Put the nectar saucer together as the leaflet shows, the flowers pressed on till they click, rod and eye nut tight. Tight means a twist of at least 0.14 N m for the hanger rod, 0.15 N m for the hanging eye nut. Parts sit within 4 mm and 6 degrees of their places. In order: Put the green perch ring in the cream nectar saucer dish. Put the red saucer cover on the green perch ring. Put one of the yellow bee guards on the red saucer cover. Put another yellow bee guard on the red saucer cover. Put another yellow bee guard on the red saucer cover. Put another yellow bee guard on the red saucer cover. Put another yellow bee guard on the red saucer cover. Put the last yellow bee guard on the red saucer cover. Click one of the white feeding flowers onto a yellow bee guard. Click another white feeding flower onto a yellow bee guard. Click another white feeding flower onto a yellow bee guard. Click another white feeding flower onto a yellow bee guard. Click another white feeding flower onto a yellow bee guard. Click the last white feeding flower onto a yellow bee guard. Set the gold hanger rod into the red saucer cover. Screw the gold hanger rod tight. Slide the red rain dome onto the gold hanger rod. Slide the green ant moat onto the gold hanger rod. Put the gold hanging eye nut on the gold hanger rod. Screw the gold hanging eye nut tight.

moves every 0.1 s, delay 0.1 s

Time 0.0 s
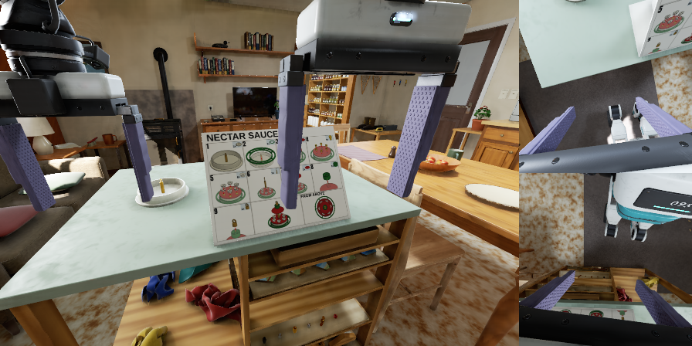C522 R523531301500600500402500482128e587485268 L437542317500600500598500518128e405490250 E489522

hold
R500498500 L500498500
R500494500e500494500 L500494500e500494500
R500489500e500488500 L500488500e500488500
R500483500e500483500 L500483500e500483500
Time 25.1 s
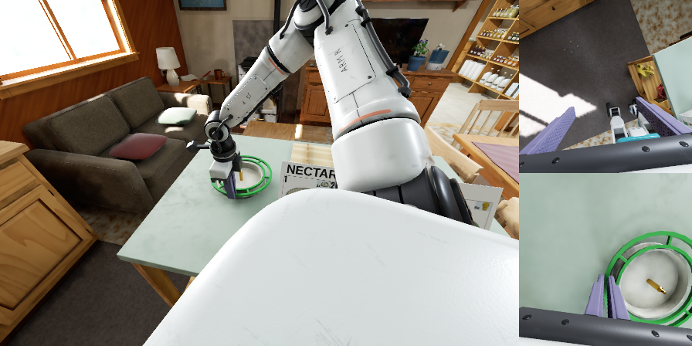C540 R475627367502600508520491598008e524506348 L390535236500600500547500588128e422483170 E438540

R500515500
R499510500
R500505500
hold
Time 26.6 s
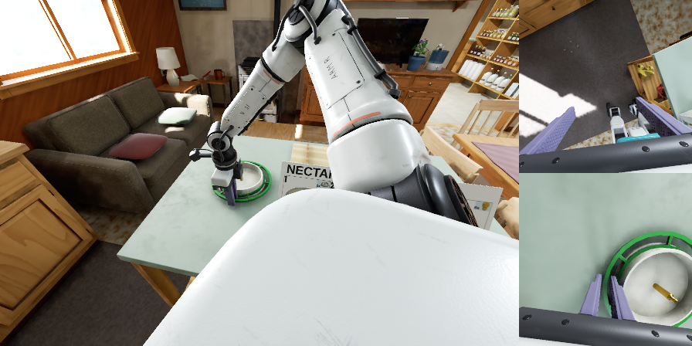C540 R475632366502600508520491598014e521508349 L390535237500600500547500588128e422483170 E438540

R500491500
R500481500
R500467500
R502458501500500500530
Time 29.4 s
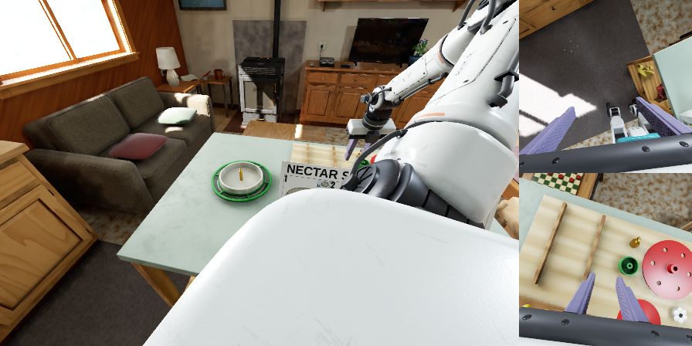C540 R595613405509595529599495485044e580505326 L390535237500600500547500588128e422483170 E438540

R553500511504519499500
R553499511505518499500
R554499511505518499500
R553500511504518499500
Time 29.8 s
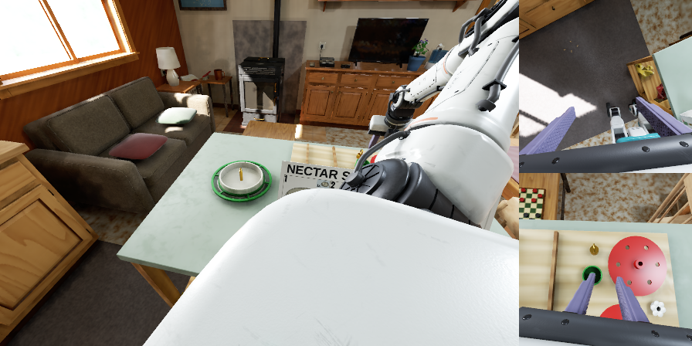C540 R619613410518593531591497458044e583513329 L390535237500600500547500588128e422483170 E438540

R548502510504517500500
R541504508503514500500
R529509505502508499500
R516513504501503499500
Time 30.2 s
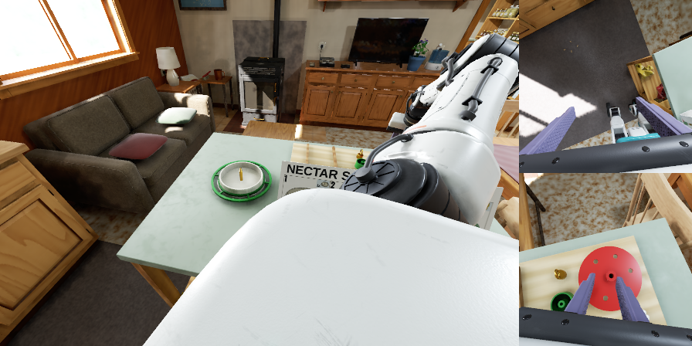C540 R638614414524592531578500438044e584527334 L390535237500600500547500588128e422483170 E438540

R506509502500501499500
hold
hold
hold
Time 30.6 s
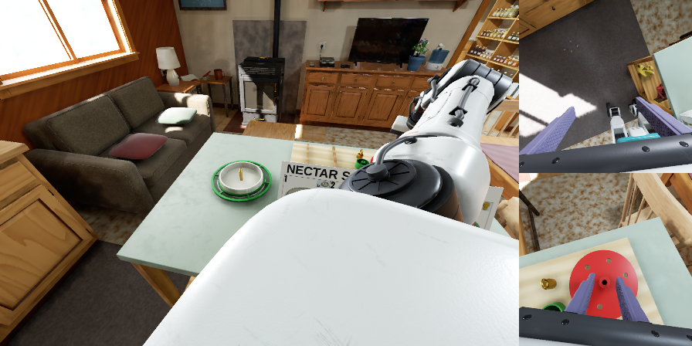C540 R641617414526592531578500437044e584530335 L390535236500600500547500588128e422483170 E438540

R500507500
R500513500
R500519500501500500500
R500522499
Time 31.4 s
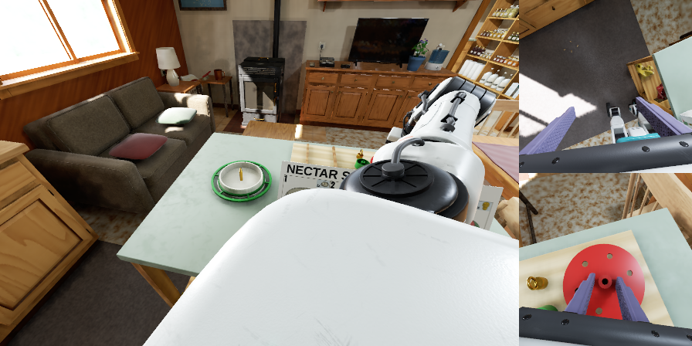C540 R641629414526591532578500437044e584538336 L390535237500600500547500588128e422483170 E438540

hold
R500500500500501500460
R500500500500501500460
R500500500500500500460
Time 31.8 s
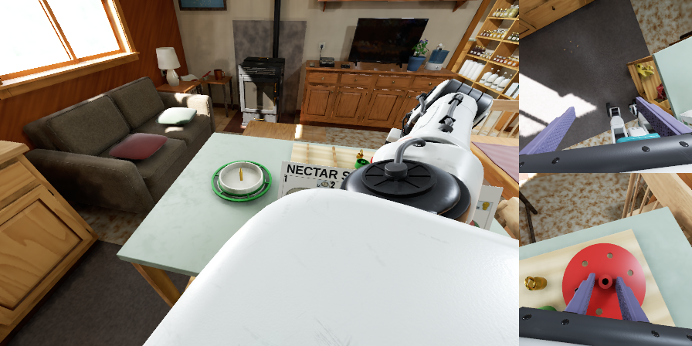C540 R641629414526591532577500436044e583538336 L390535236500600500547500588128e422483170 E438540

hold
R500500500500500500468
hold
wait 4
R500491500
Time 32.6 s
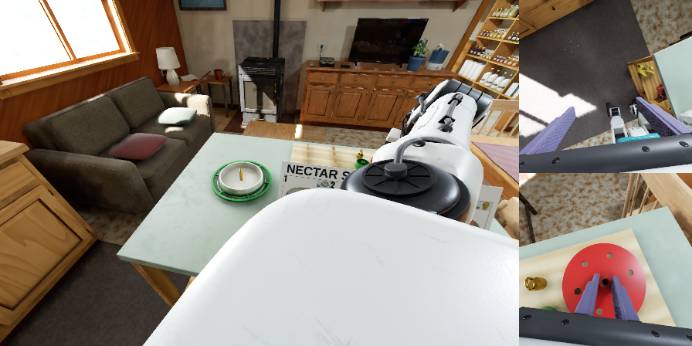C540 R641629414526591532577500436026e583538336 L390535237500600500547500588128e422483170 E438540

R500481500
R499467499
R494457500
R478464500
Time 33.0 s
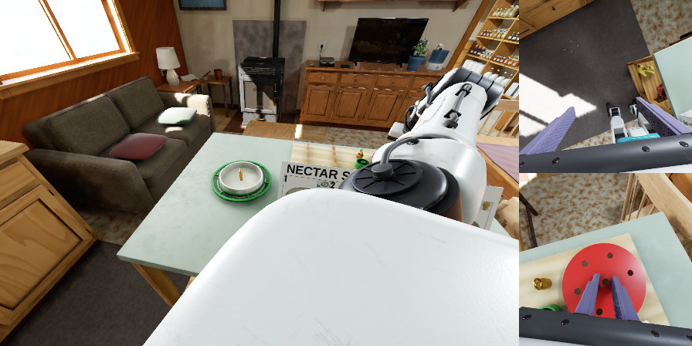C540 R640619414526591531577500436026e583527334 L390535237500600500547500588128e422483170 E438540

R459479501e490458494
R448491503e484463498
R445496503e479469503
R444499501e476474505
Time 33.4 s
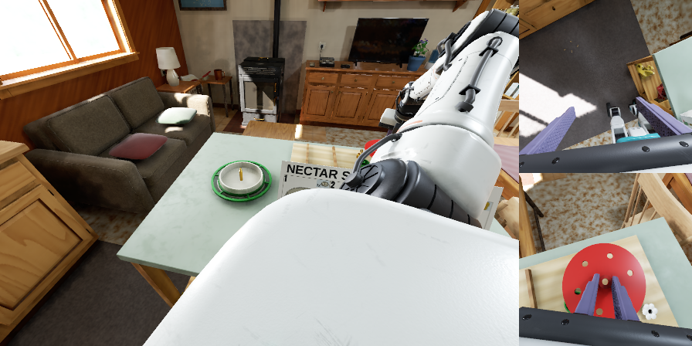C540 R622610415527591532577499436026e576510334 L390535237500600500547500588128e422483170 E438540

R444500501e475478506
R445500501
R445500501
R445500500
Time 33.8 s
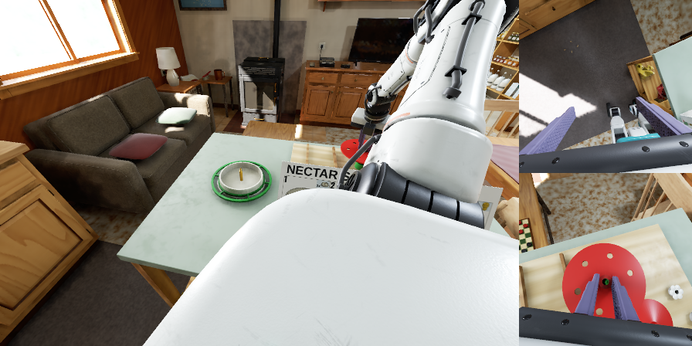C540 R598611415527591532577500436026e563502337 L390535237500600500547500588128e422483170 E438540

R445499499
R445499498
R445500497
R445500495
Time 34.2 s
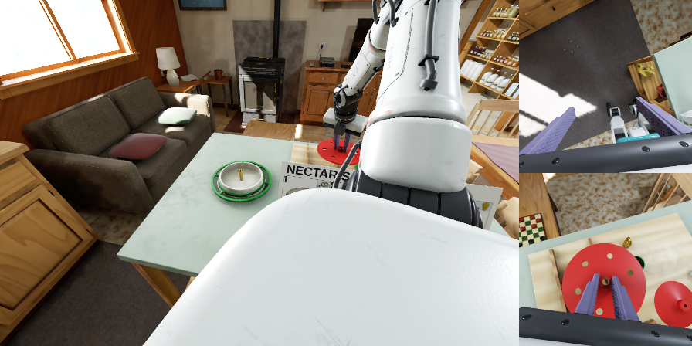C540 R573611415527591532577500436026e547496340 L390535237500600500547500588128e422483170 E438540

R446500493
R446500492
R446500491
R446501490e468496496
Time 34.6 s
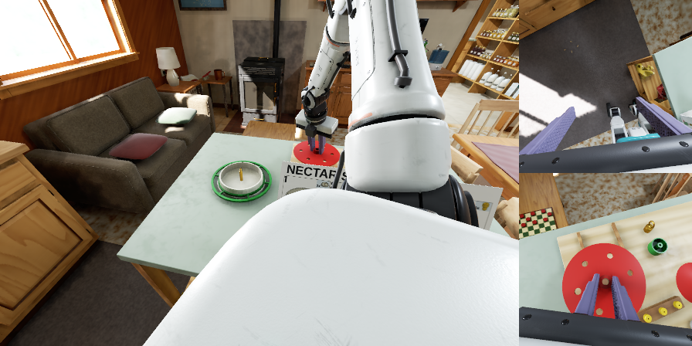C540 R549611412526591532577500436026e529493340 L390535236500600500547500588128e422483170 E438540

R446501488e478498496
R447500487e485498496
R447500486e488500498
R447500486e491502500
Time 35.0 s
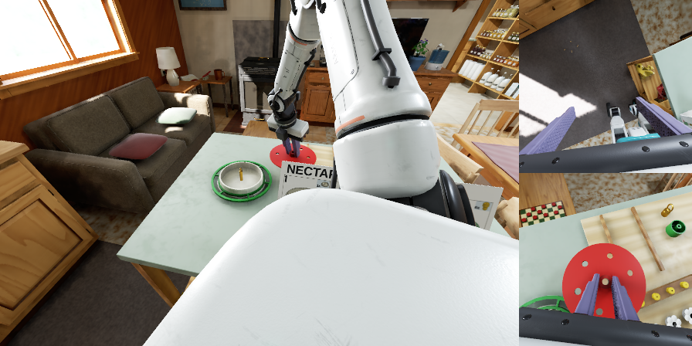C540 R526611407527591532577500436026e520492338 L390535236500600500547500588128e422483170 E438540

R447500485e493504502
R447500485e494507505
R448500485e494510507
R449501485e494513508
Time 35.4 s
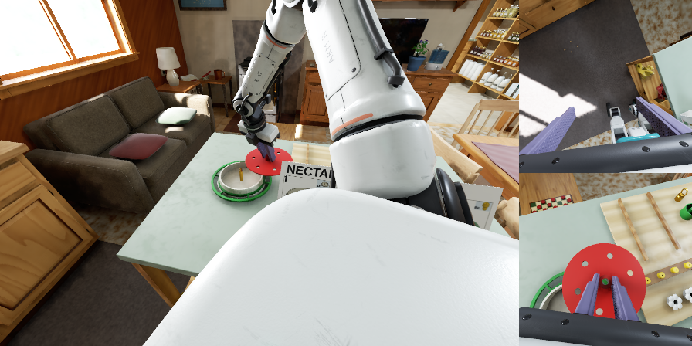C540 R502611400527591532577500436026e516495340 L390535237500600500547500588128e422483170 E438540

R451501486e493516509
R462500489e494515508
R475500493e497511506
R487500496e500506504
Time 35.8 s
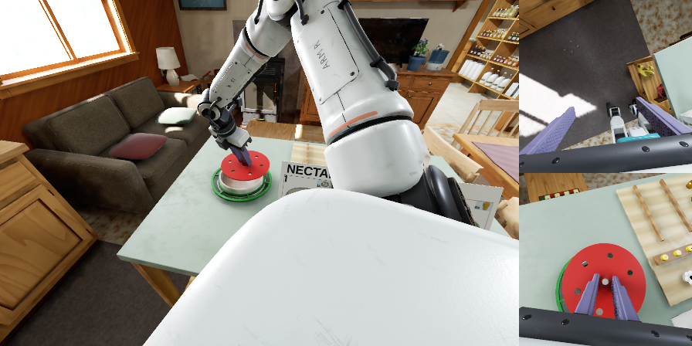C540 R483611395527591532577500436026e513501343 L390535236500600500547500588128e422483170 E438540

hold
hold
hold
R501505500500499500500
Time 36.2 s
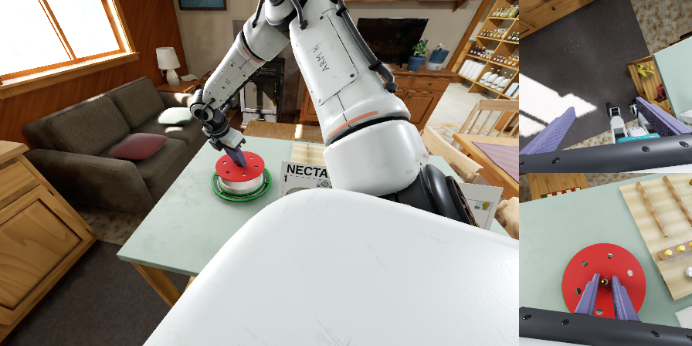C540 R481611394526591532577500436026e513501344 L390535237500600500547500588128e422483170 E438540

R501511500e501509506
R501515500e503514509
R500514501e504514509
R500512500e503513508
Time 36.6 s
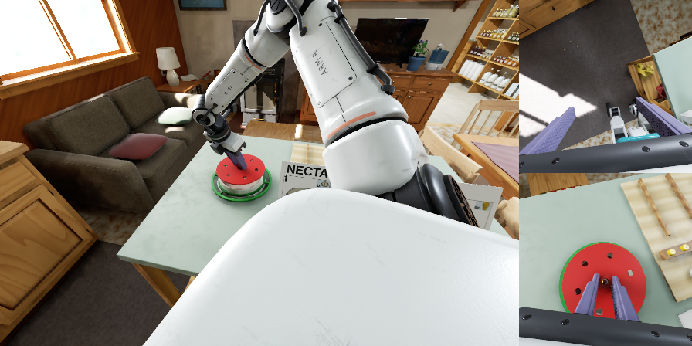C540 R482616394526591532577500437026e514506347 L390535236500600500547500588128e422483170 E438540

R500510500e502510506
R500510500e499507503
R500509500e497506502
R500505500
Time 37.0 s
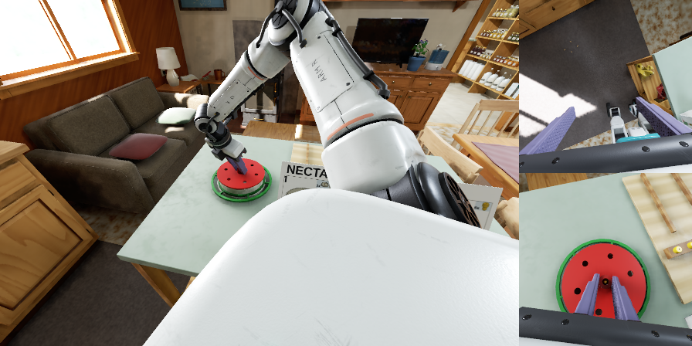C540 R481621394526591532578500437026e514510348 L390535236500600500547500588128e422483170 E438540

hold
hold
R500500500500500499512
hold
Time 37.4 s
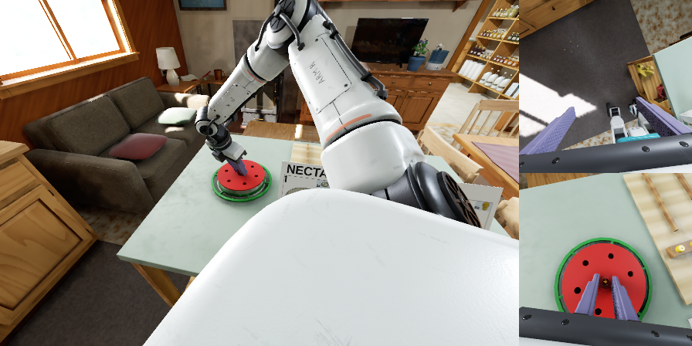C540 R481622395526591532578500437026e514510348 L390535236500600500547500588128e422483170 E438540

R500500500500500500500
hold
hold
hold
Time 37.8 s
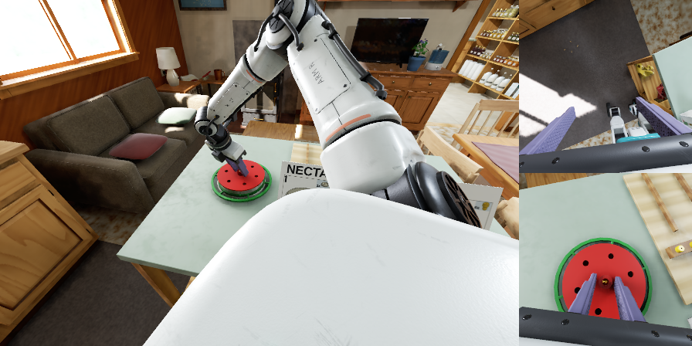C540 R481622395526591532578500437038e514510349 L390535237500600500547500588128e422483170 E438540

R500496500
R500487500e513499502
R502481499499499500500e519498503
R504480499e518493500
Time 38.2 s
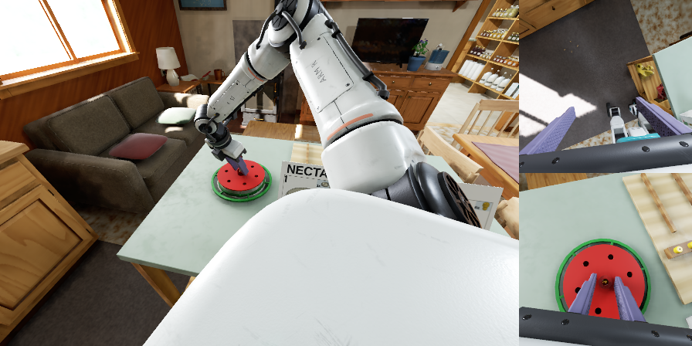C540 R482618395526591532578500437038e519509349 L390535236500600500547500588128e422483170 E438540

R510485499498496501494
R520493498495492501500
R530499497493488502500
R536501496492486502500
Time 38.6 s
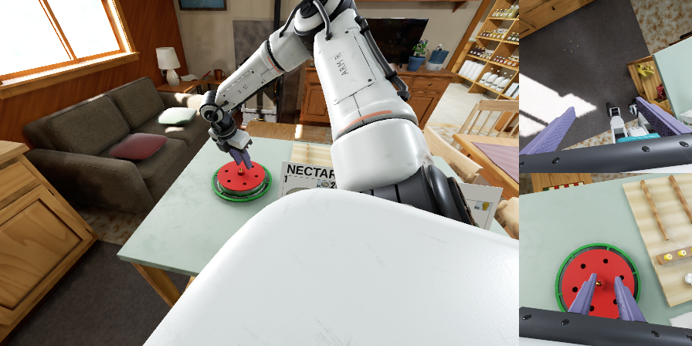C540 R488613394522593529583498445038e534508349 L390535237500600500547500588128e422483170 E438540

R539501494491485502500
R539501493491484502500e551506491
R539501493491484502500e541498486
R539500494491485502500e533494484
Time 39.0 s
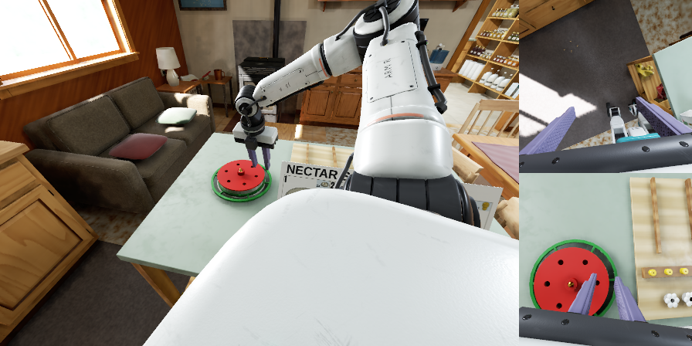C540 R505614391511597520594496467032e557510345 L390535236500600500547500588128e421483170 E438540

R539501494490485502500e528493484
R540501494490484502500
R539500494491485502500
R536500494492486502500
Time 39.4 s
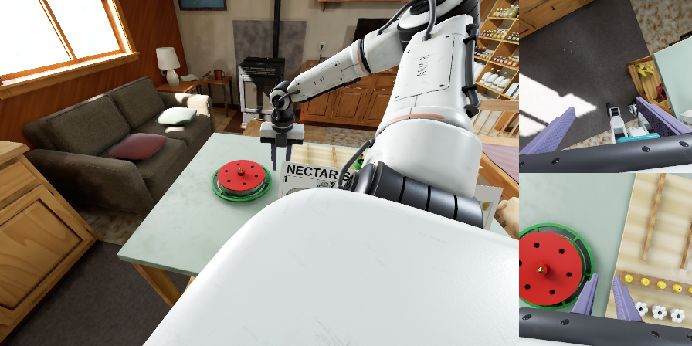C540 R522614388503600508600498490032e568508338 L390535237500600500547500588128e422483170 E438540

R530502495494489501500
R520507497496493500500
R511508499
R504505499
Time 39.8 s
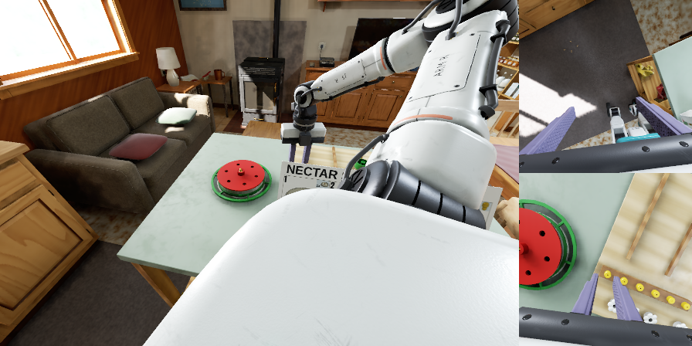C540 R533616386500600500600500505032e572508336 L390535237500600500547500588128e422483170 E438540

R501501500
hold
hold
R500505500
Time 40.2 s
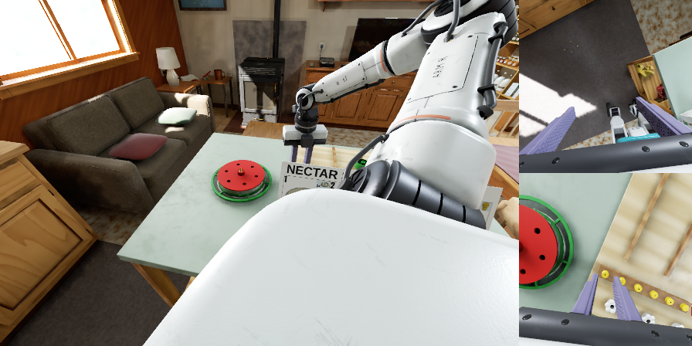C540 R533617386501600500600499504032e572508336 L390535236500600500547500588128e422483170 E438540

R500511500
R500517500500500501500
R499520501
R500517501
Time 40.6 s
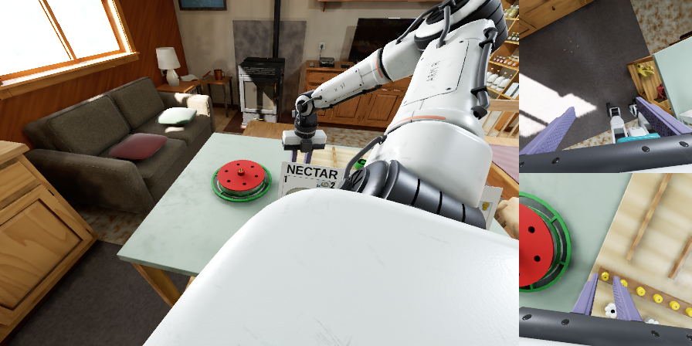C540 R533623386500600500600500504032e571512339 L390535237500600500547500588128e422483170 E438540

R500513500
hold
R500502500
R500500500
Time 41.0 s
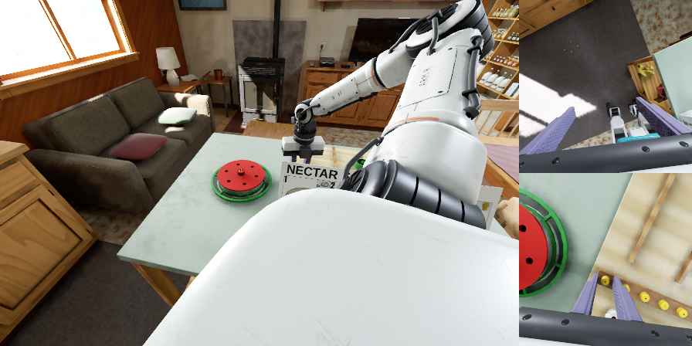C540 R533627386500600500600500504032e570513340 L390535237500600500547500588128e422483170 E438540

R500500500500500500468
hold
hold
hold
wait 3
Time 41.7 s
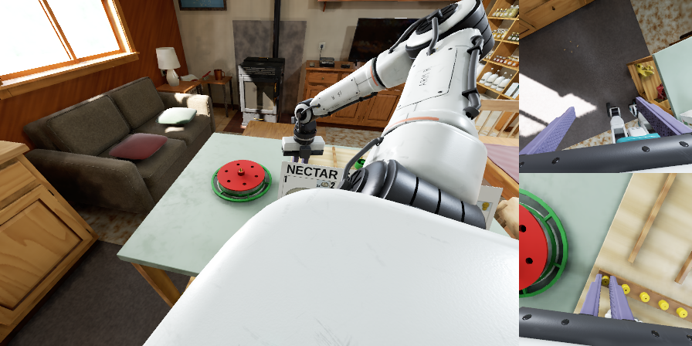C540 R533627386500600500600500504016e570513340 L390535237500600500547500588128e422483170 E438540

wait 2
Re491492502
Re483485503
Re482485503
Re482486502
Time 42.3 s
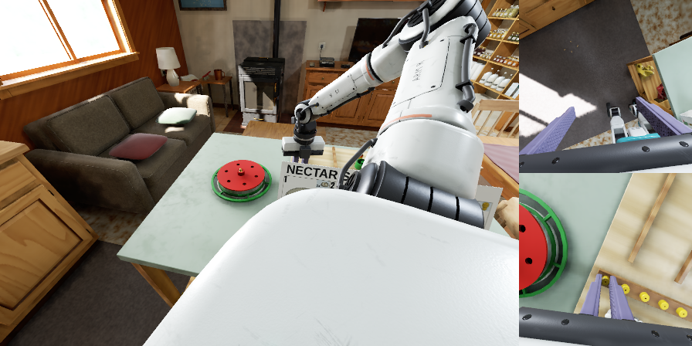C540 R533627386500600500600500504016e565509341 L390535237500600500547500588128e422483170 E438540

Re482488502
Re482489502
Re481489502
hold
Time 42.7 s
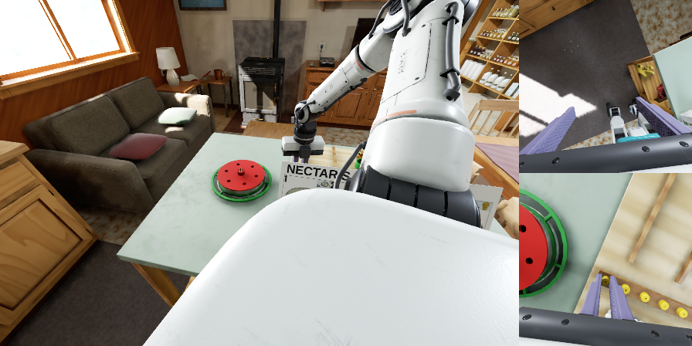C540 R533627386500600500600500504016e556503342 L390535237500600500547500588128e422483170 E438540

hold
hold
R500500500
hold
hold
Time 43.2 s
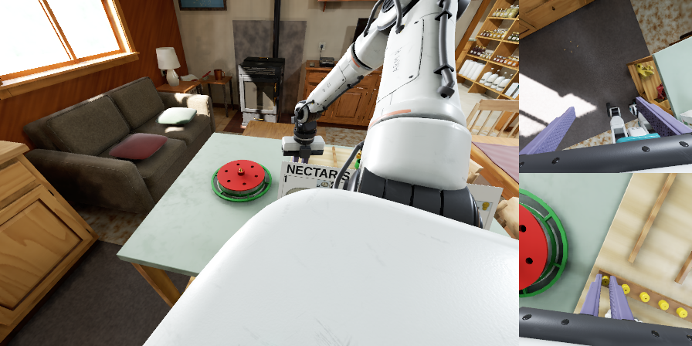C540 R533627386500600500600500504016e556503342 L390535237500600500547500588128e422483170 E438540

R500496500
R500489500
R500477500
R500467499e499480486
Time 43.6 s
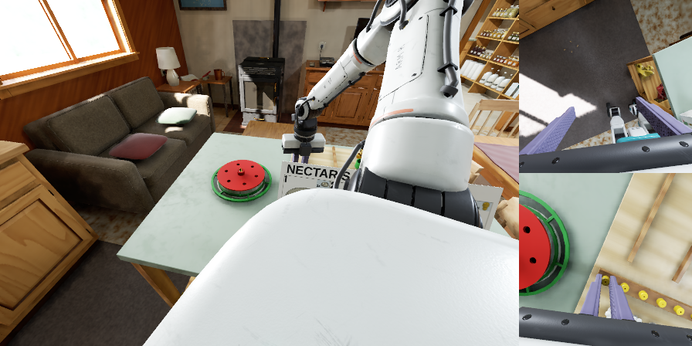C540 R533622386500600500600500504016e556500339 L390535236500600500547500588128e422483170 E438540

R493466502500498500500
R482473506499496500500
R470484512499492500500
R460495516500489500500
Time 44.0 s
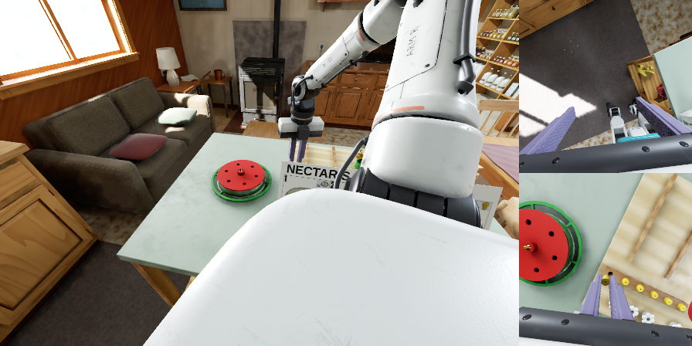C540 R526609389500600500599500511016e554495338 L390535237500600500547500588128e422483170 E438540

R454500517500488500500
R452500518500487500500
R452500518500487501500
R452500518501487501500
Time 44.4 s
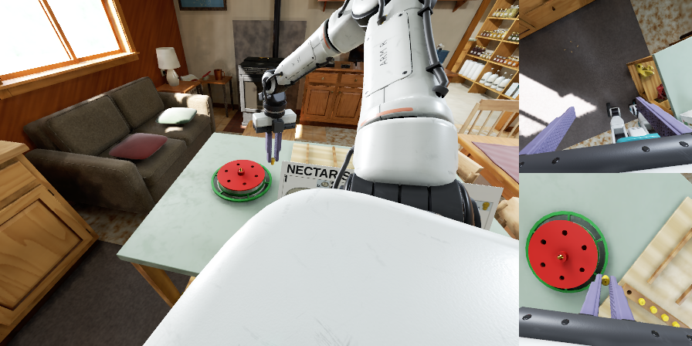C540 R505609397501600499595500530016e543503346 L390535237500600500547500588128e422483170 E438540

R452500519501487501500
R452500519501487501500
R455503517501488501500
R459507515501490501500
